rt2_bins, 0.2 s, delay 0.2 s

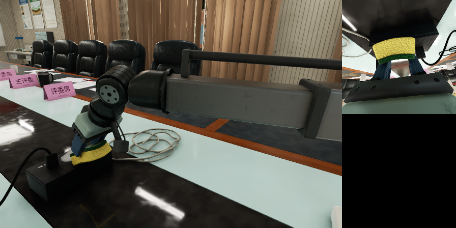R 492 929 106, 42 46 -78, -74 67 0, 43. Camera -5 790 359, 93 -15 -33, -15 -99 1

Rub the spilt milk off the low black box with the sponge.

0 128 128 128 128 128 128 141
